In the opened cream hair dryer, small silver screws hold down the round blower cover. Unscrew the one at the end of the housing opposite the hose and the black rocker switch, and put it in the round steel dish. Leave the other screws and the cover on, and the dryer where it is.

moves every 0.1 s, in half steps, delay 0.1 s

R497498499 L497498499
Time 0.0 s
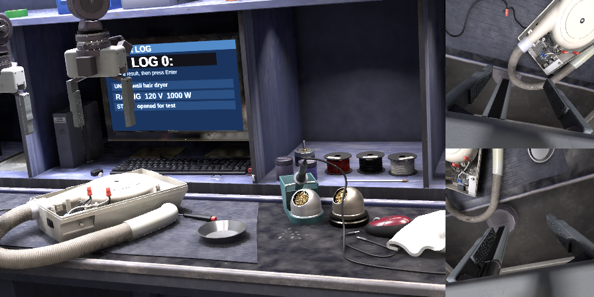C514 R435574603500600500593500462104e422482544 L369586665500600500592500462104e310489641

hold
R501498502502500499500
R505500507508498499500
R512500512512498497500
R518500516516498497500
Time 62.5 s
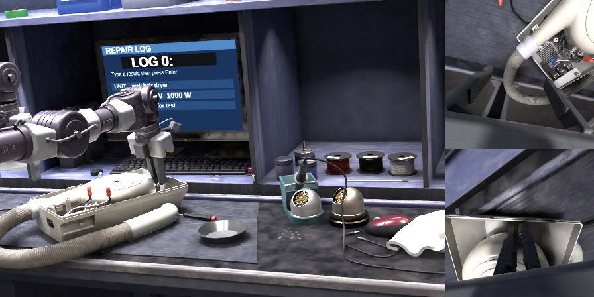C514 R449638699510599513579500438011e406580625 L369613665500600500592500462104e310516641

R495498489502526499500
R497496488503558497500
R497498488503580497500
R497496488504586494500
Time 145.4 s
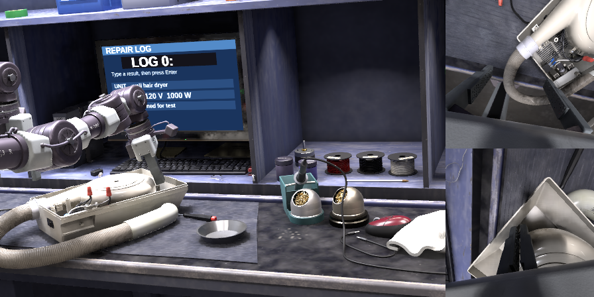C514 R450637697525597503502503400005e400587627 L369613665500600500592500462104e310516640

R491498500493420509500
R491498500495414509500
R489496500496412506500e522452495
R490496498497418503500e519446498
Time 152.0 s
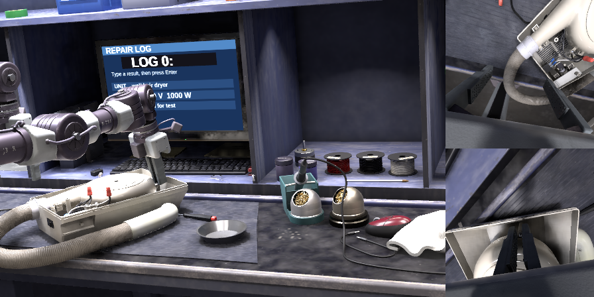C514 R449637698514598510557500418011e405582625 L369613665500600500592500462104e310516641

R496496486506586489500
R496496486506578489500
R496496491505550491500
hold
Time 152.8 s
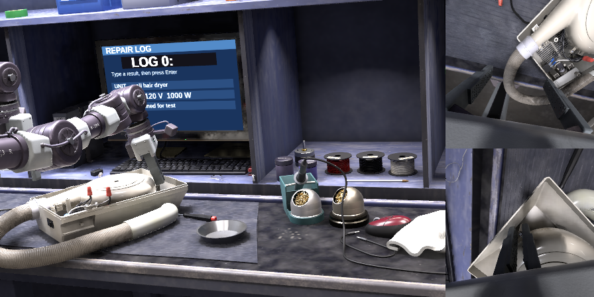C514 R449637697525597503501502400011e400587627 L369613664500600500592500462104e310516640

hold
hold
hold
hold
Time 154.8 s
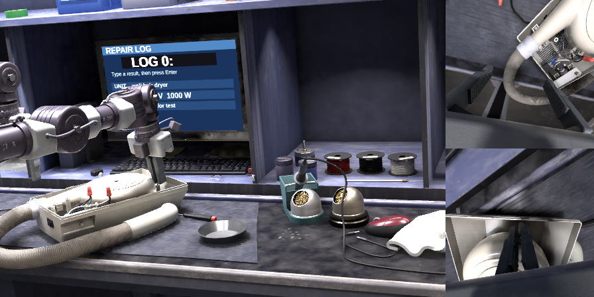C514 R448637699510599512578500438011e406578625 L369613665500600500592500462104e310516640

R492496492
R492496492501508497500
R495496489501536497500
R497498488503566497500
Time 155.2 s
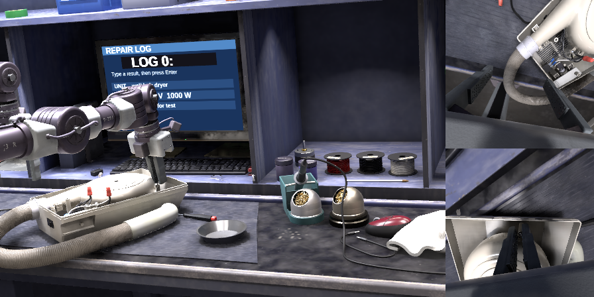C514 R449637699511599512576500435011e406578625 L369613665500600500592500462104e310516641

R497498488505580496500
R497498488506584493500
R498496486507586491500
R498496486506578489500
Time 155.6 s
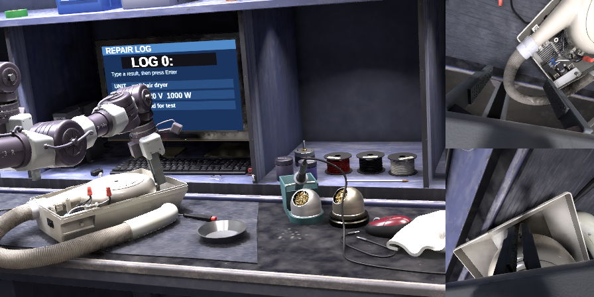C514 R449637698519598507530501405011e403586626 L369613665500600500592500462104e310516640

R496496491503548492500
R497496493500520496500
hold
hold
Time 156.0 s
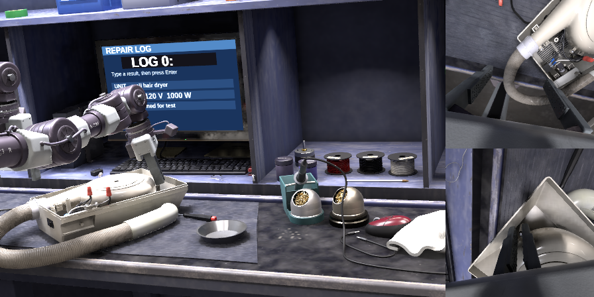C514 R450637697525597502501502400011e400586627 L369613665500600500592500462104e310516640

hold
hold
R493496494500500500489
hold
hold
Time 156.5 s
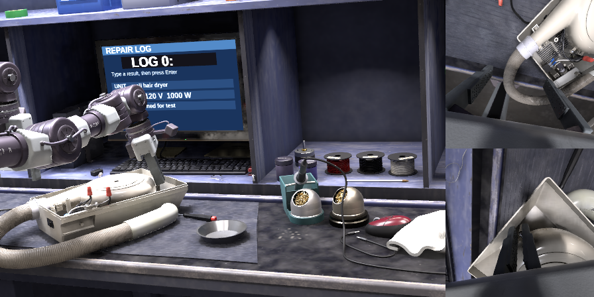C514 R450637697525597502501502400009e400585628 L369613665500600500592500462104e310516640

hold
hold
hold
R495496493500492500500
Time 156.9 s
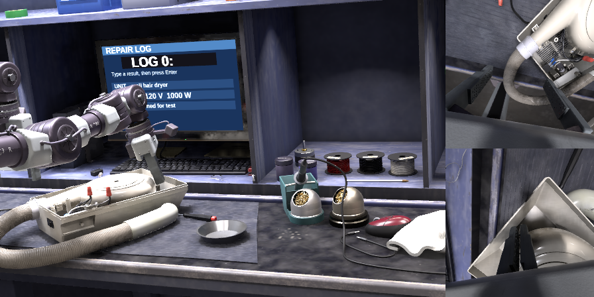C514 R450637697525597502501502400005e400585628 L369613664500600500592500462104e310516640

R494498496498462505500
R493498499496434511500
R491498500494418511500
R491498500494414507500
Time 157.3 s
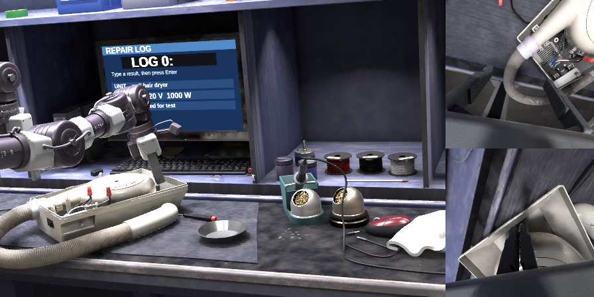C514 R449637698519598507530501405005e402586626 L369613665500600500592500462104e310516641

R489498500495414504500
R490498498497422503500
R491498495499448503500
R493498494
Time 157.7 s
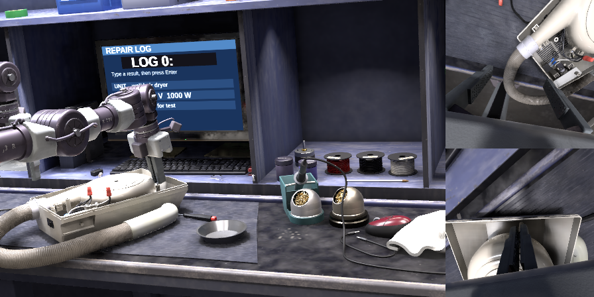C514 R448637699510599513576500435005e406580625 L369613664500600500592500462104e310516640

hold
hold
R495498493499500498510
R495498493500500500505
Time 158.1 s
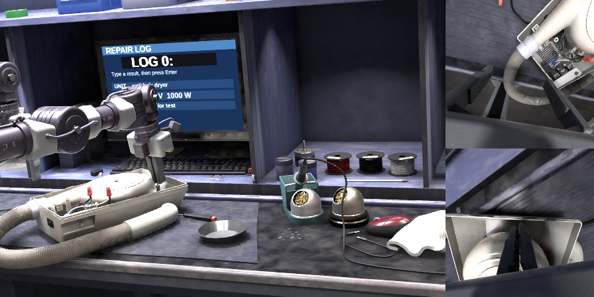C514 R448637699510599513579500438005e406578625 L369613665500600500592500462104e310516641

hold
hold
hold
R493494490501522497500
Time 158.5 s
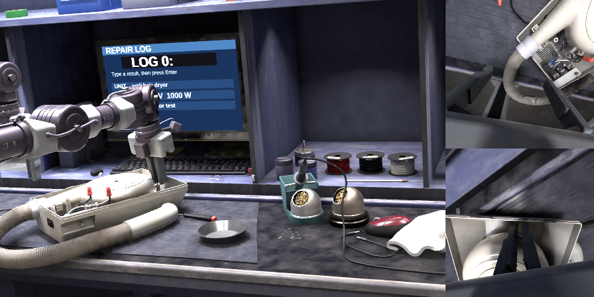C514 R449637699509599513579500438011e406577625 L369613665500600500592500462104e310516640

R497496488501554497500
R498498486503576497500
R497498488504584494500
R496498486507584491500
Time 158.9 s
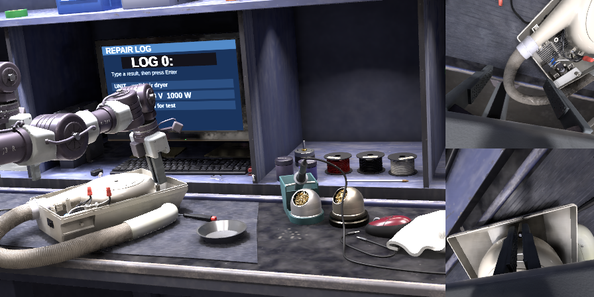C514 R449637698515598509551500414011e405582626 L369613665500600500592500462104e310516641

R496496486508586488500
R496498486504564489500
R497496493501532493500
hold
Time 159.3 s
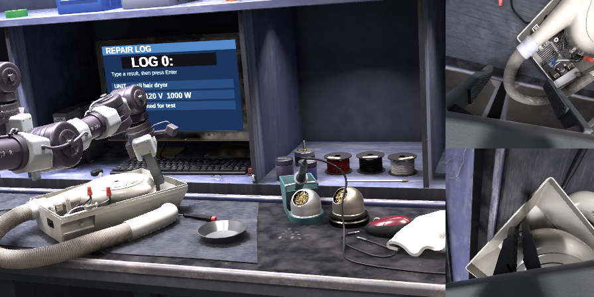C514 R449637697524597504505502400011e401587627 L369613665500600500592500462104e310516640

hold
R495496493
R495496493
R495496493500500500489
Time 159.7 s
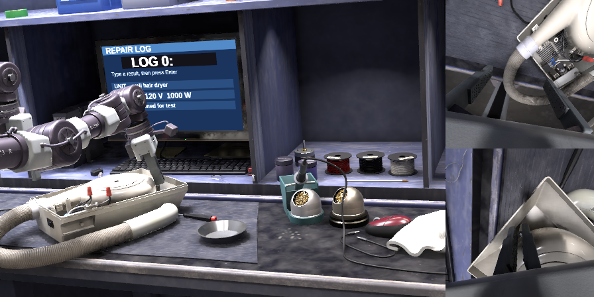C514 R449637697526597503501502400011e400587627 L369613665500600500592500462104e310516640

hold
hold
hold
hold
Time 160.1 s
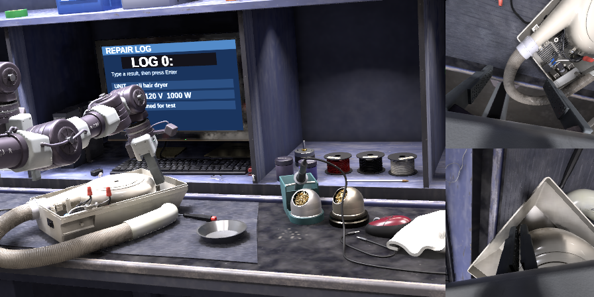C514 R450637697525597502501502400006e400586627 L369613665500600500592500462104e310516640

hold
R493496494501492502500
R492498497498464505500
R491498500495434509500
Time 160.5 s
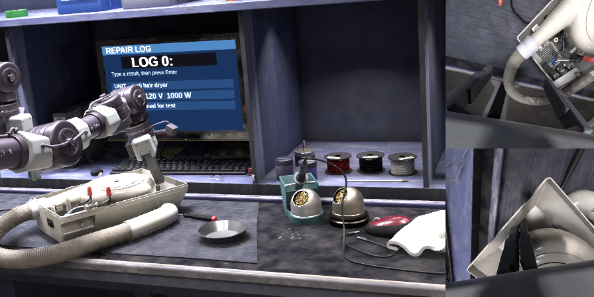C514 R449637697524597503505502400005e401587627 L369613665500600500592500462104e310516640

R491498500493418509500
R491498500493414509500
R489498500496414506500
R490498498497422503500
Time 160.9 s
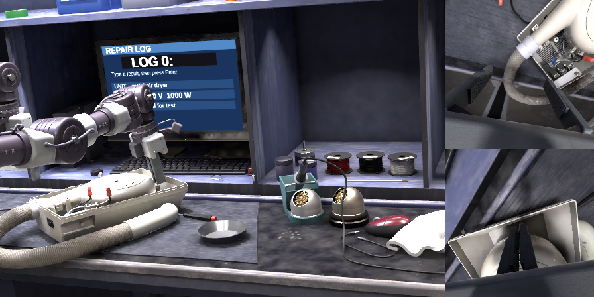C514 R449637698514598510557500418005e404584626 L369613664500600500592500462104e310516640

R492498497498448501500
R493498494
hold
hold
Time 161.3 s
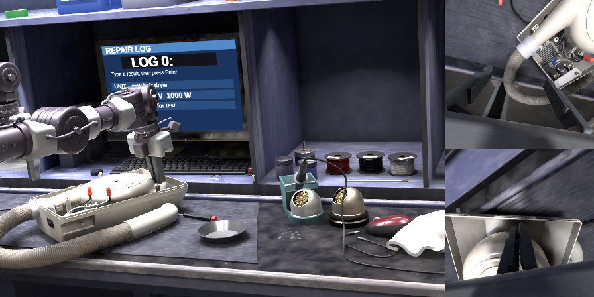C514 R448637699510599513579500438005e406578625 L369613664500600500592500462104e310516640

hold
R495496493
R495494493
hold
R495492493
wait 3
R495494493
R495496493
hold
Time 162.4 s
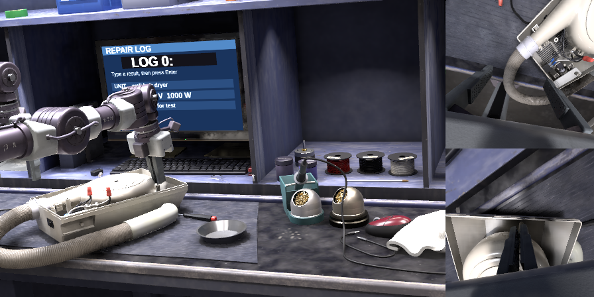C514 R448637699510599512579500438005e406579625 L369613664500600500592500462104e310516640

hold
R495498493500500500510
R495498493500500500505
hold
hold
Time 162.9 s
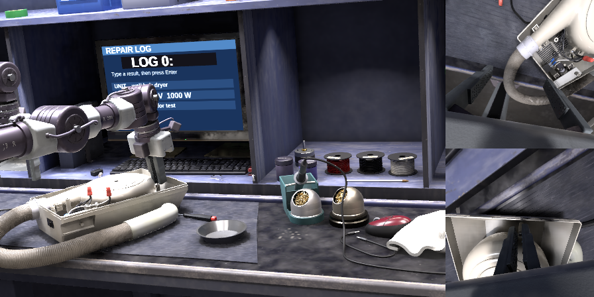C514 R448637699510599512579500438011e406578625 L369613665500600500592500462104e310516640

R494496492502518499500
R495496489503550497500
R496496486503576497500
R497498488504584494500
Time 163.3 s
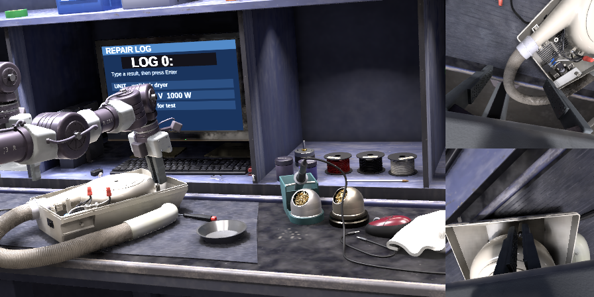C514 R449637698513598511564500423011e406581625 L369613664500600500592500462104e310516641

R499496487505586491500
R498496486506584489500
R497496488506566489500
R496496491503534492500
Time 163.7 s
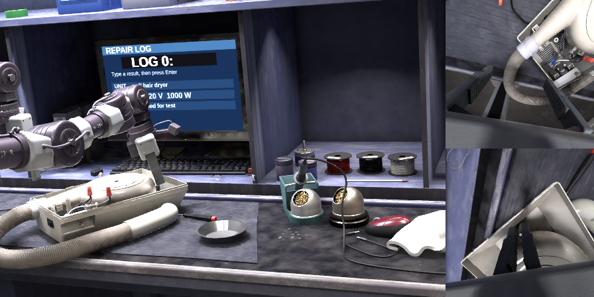C514 R449637697523597504511502401011e402587626 L369613665500600500592500462104e310516641

R497498493501512497500
hold
hold
R493496494500498500489
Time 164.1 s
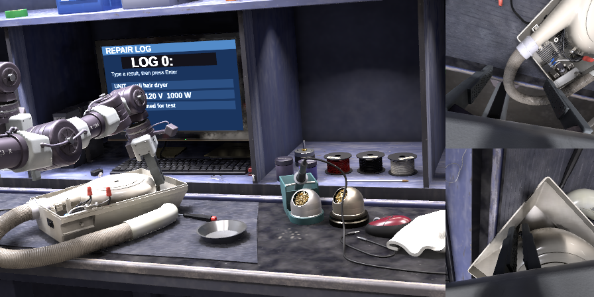C514 R450637697525597503501502400011e400586627 L369613665500600500592500462104e310516640

hold
R495496493
hold
hold
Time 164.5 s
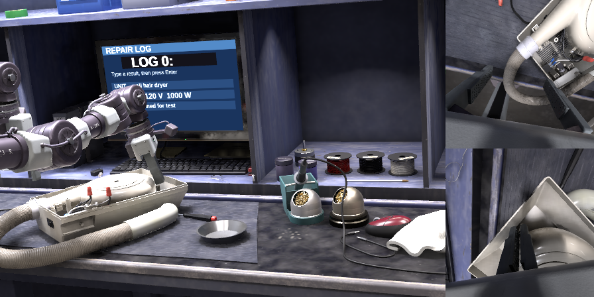C514 R449637697525597503502502400006e400587627 L369613665500600500592500462104e310516640

hold
R495496493500494500500
R494498496497468503500
R493498499495438509500
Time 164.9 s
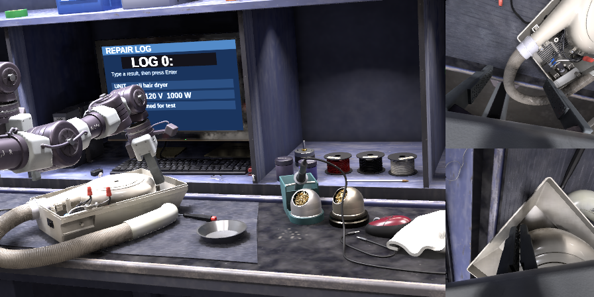C514 R449637697525597503505502400005e401587627 L369613665500600500592500462104e310516640

R492498501494418511500
R491498500493412509500
R491498500495412504500
R490498498497418503500
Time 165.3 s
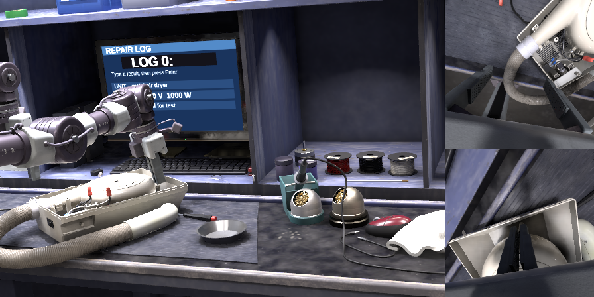C514 R449637698514598510556500417005e404584626 L369613664500600500592500462104e310516640

R492498497498448501500
R493498494500478500500
hold
hold
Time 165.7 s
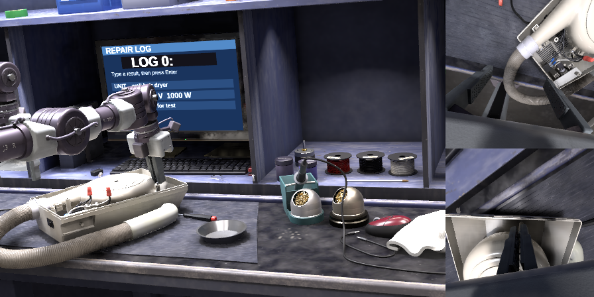C514 R448637699510599513578500438005e406579625 L369613664500600500592500462104e310516640

hold
R495496493
R495494493
Re496502502
R495492493
